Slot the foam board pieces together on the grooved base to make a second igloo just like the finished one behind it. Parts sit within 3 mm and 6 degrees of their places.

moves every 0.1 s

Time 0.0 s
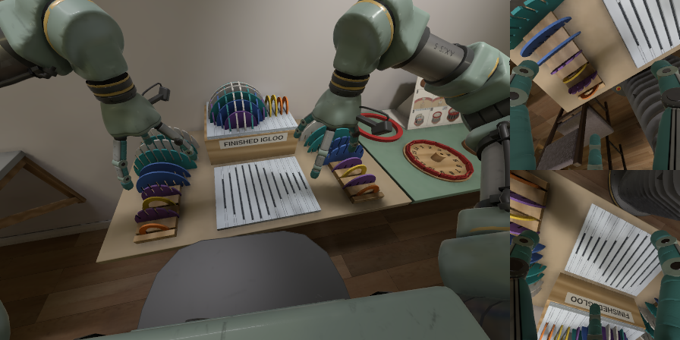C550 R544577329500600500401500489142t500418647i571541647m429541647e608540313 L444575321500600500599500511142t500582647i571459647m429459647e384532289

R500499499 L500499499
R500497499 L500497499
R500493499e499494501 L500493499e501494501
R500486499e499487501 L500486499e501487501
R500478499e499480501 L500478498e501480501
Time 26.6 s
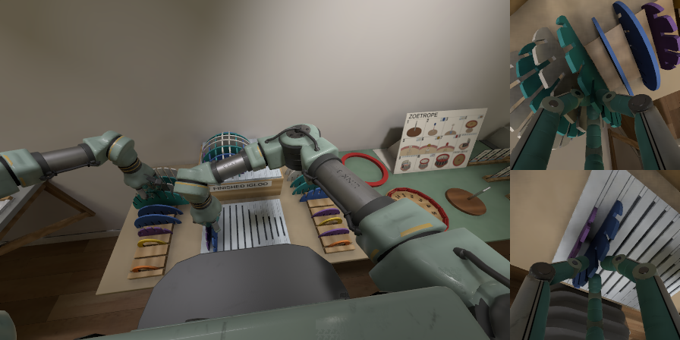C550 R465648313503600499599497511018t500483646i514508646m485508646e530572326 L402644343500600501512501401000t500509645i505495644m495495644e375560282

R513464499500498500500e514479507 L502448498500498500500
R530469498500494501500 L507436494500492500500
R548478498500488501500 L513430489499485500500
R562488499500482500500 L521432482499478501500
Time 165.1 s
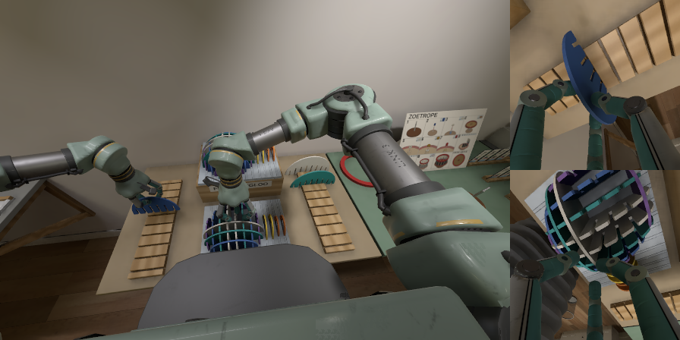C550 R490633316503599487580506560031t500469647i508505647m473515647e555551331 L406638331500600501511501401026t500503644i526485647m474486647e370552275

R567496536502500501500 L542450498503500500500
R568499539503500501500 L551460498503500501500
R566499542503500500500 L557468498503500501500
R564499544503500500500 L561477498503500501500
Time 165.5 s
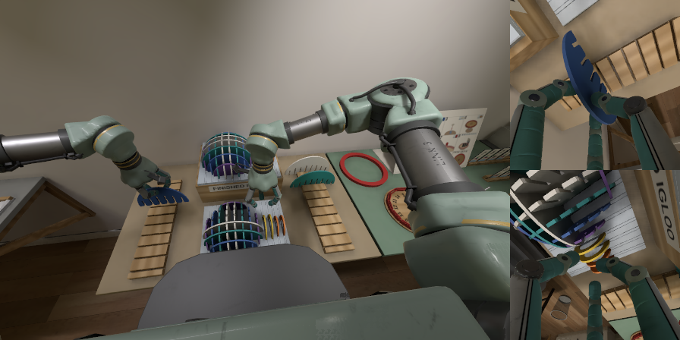C550 R511633329502599489580505560031t500469647i508505647m473515647e575548328 L421624331499600505511505401026t500503644i526485647m474486647e373545280

R562499547503501500500 L563484497504500500500
R560499550503501500500 L565489497504500500500
R558499553503500500500 L566493497504500500500
R556499555503500500500 L567496497503500500500
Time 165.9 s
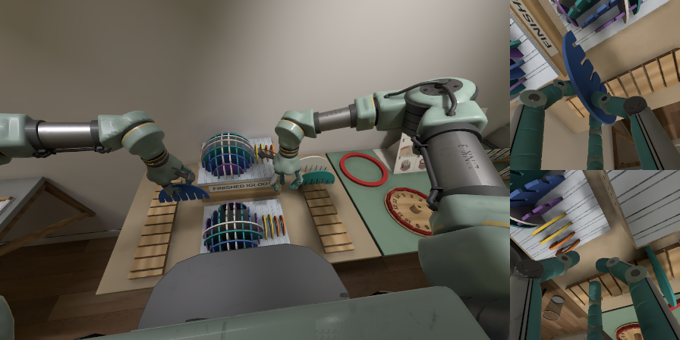C550 R531633346501600492580503560031t500469647i508505647m473515647e590547324 L442619330499600509511510401026t500503644i526485647m474486647e383543291

R554499556503500500500 L567498497503500500500
R553499557504500500500 L566499497503500500500
R551498558504500501500 L565499497504500500500
R549499559 L561504497
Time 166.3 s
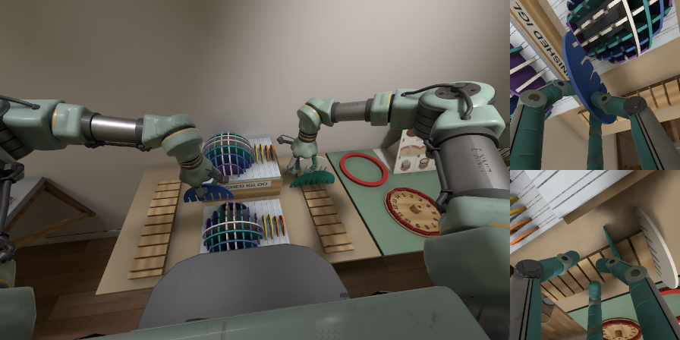C550 R549633365501600496580502560031t500469647i508505647m473515647e595548321 L464619330498599513511513401026t500503644i526485647m474486647e399542304

R547499559503500500500 L553508497503500500500
R543502556503500500500 L537513498
R538505552503500500500 L521516498
R530511541 L509514498
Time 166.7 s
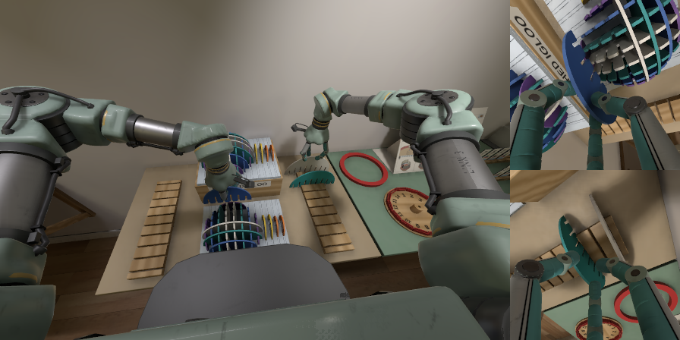C550 R564634385500600498580502560031t500469647i508505647m473515647e589553324 L478623329498599515511515402026t500503644i526485647m474486647e412545311

R520517528
R511517514
R505511505
hold
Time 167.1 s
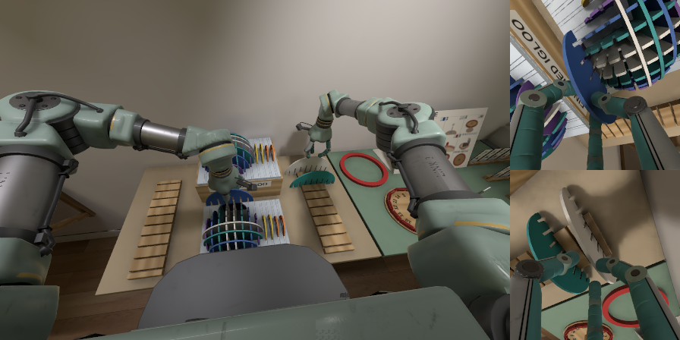C550 R570640393500600499580501560031t500469647i508505647m473515647e583560326 L479625329498599515511515402026t500503644i526485647m474486647e414547312

hold
hold
hold
hold
hold
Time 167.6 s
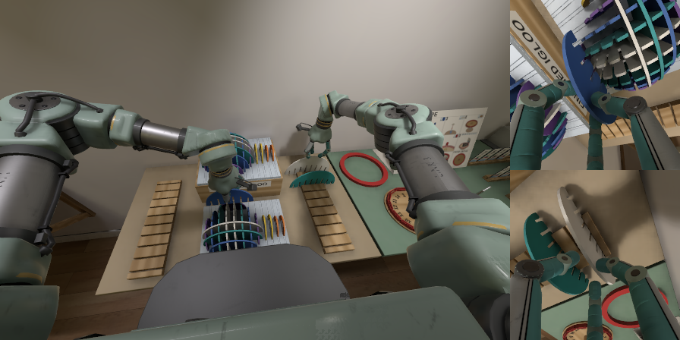C550 R570640393500600499580501560031t500469647i508505647m473515647e582560326 L479625329498599515511516402026t500503644i526485647m474486647e414547312

R498497497 L498499498
R497497496 L497499498
hold
hold
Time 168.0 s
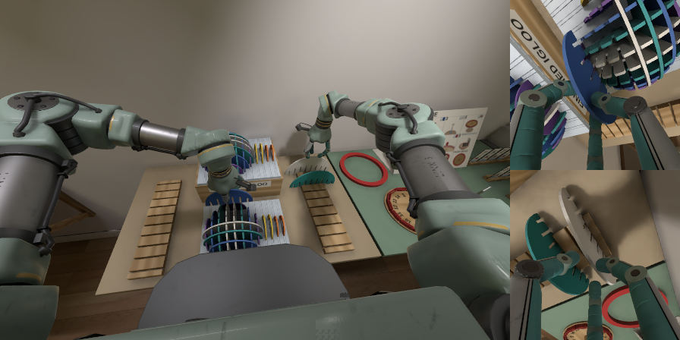C550 R569640393500600499580501560031t500469647i508505647m473515647e583560326 L479625329498599515511516402026t500503644i526485647m474486647e413547312

hold
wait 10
R499502497501501500500 L500504499499500499500
R499507496 L500510500498500499500
R499514496 L500519500
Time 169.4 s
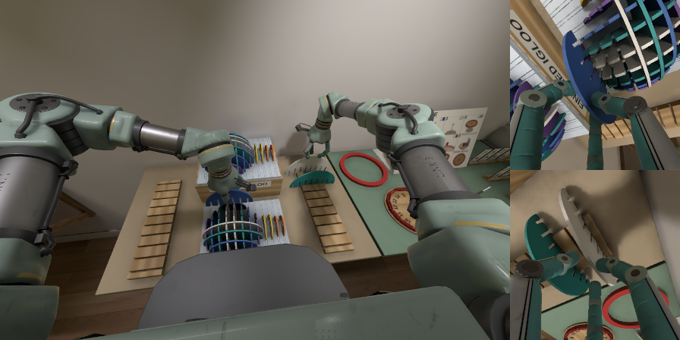C550 R569641393500600500581500559031t500469647i508505647m473515647e583560326 L479627329499599514511514402026t500503644i526485647m474486647e413548312

R499518497501500499500 L500525499
R499517498 L500530499
R499512499 L500532499
L500532499
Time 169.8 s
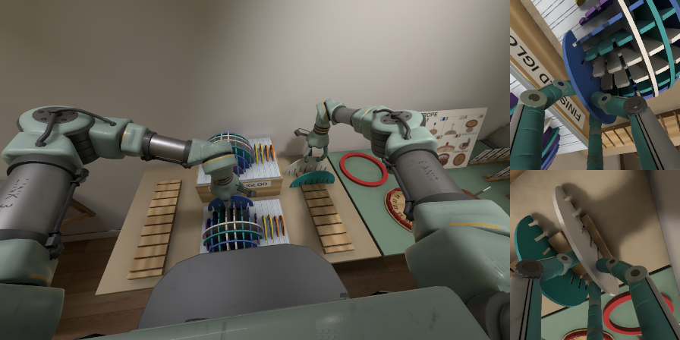C550 R569647393501600500581499559031t500469647i508505647m473515647e582564326 L479636329499599513511513402026t500503644i526485647m474486647e414555313

L499532498
R499499497 L499532498
L499531498
L499525498
